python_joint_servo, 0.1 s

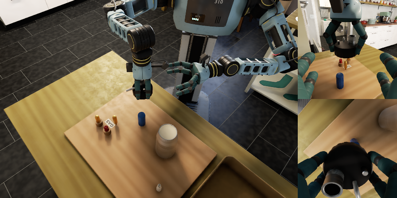R joints 90 35 -75 76 -94 105 -156, 558 -207 220, 0 0 -100, 96 27 0, 62, tips 19 -39 131, 19 40 131, -19 41 131, -19 -39 131. L joints 53 36 -67 113 -133 16 -75, 499 -94 235, 43 -90 -10, -90 -43 1, 104, tips 19 60 131, 19 -60 131, -19 -60 131, -19 60 131. Torso joints 689. Base. Camera 1053 -75 793, -61 -13 -78, -21 98 0
right.servo_j([1.577, 0.619, -1.307, 1.321, -1.637, 1.828, -2.718])
right.gripper.move(0.062)
right.move_thumb(0.019, -0.039, 0.131)
right.move_index(0.019, 0.040, 0.131)
right.move_middle(-0.019, 0.041, 0.131)
right.move_ring(-0.019, -0.039, 0.131)
left.servo_j([0.917, 0.623, -1.178, 1.966, -2.330, 0.280, -1.303])
left.gripper.move(0.104)
left.move_thumb(0.019, 0.060, 0.131)
left.move_index(0.019, -0.060, 0.131)
left.move_middle(-0.019, -0.060, 0.131)
left.move_ring(-0.019, 0.060, 0.131)
torso.move(0.689)
base.move(0.000, 0.000, 0.000)

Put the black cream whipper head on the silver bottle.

right.servo_j([1.577, 0.621, -1.307, 1.322, -1.637, 1.829, -2.718])
right.gripper.move(0.048)
right.move_thumb(0.019, -0.025, 0.129)
right.move_index(0.021, 0.017, 0.128)
right.move_middle(-0.017, 0.016, 0.127)
right.move_ring(-0.017, -0.016, 0.127)
left.servo_j([0.916, 0.622, -1.177, 1.966, -2.332, 0.281, -1.302])
left.move_thumb(0.019, 0.061, 0.131)
left.move_index(0.019, -0.061, 0.131)
left.move_ring(-0.019, 0.061, 0.131)
base.move(0.038, 0.043, -0.025)
